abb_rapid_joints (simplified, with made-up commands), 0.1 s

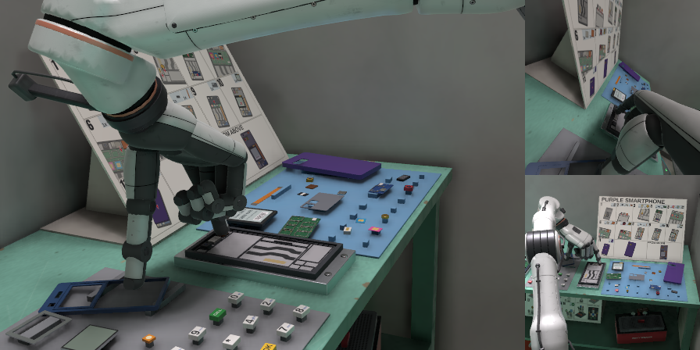R joints -20 40 60 -71 116 75, 706 103 797, 1 3 -100, -3 -100 -3, 101, tips 21 -16 175, 21 151 175, 9 62 105, -14 57 94, -30 55 85. Torso joints 254. Base. Camera 281 654 1098, 47 -83 -30, -88 -47 -5
MoveAbsJ [-20.0,39.8,59.7,-71.0,115.5,75.2], v10, fine, tool0;
g_MoveTo 101.2;
Set_thumb [21.4,-16.0,175.1];
Set_index [20.5,150.8,174.8];
Set_middle [9.0,62.3,105.1];
Set_ring [-14.3,56.9,93.8];
Set_little [-30.4,55.0,84.7];
Set_torso [254.3];
Set_base [0.0,0.0,0.0];

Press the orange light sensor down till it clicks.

MoveAbsJ [-18.3,39.1,61.7,-65.0,111.5,76.3], v300, fine, tool0;
g_MoveTo 98.9;
Set_thumb [21.3,-15.2,175.5];
Set_index [24.5,147.3,176.9];
Set_middle [8.9,62.3,105.2];
Set_ring [-14.3,56.8,93.9];
Set_little [-30.0,55.0,84.2];
Set_torso [253.2];
